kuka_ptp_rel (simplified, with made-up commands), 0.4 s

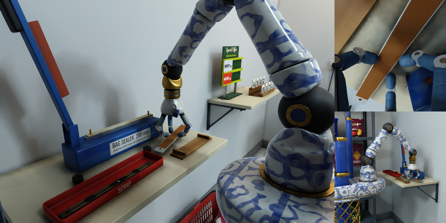R joints 7 27 0 112 1 42 -25, 482 -53 864, 0 1 -100, 96 28 0, 36, tips 0 -30 133, 20 13 132, -20 13 132. Torso joints 491. Base. Camera -2 558 1194, 61 -74 -29, -77 -64 -1

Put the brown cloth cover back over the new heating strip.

PTP_REL {A1 -3.13, A2 -4.05, A3 -0.65, A4 0.26, A5 0.29, A6 3.74, A7 6.16}
GRIP(21.6)
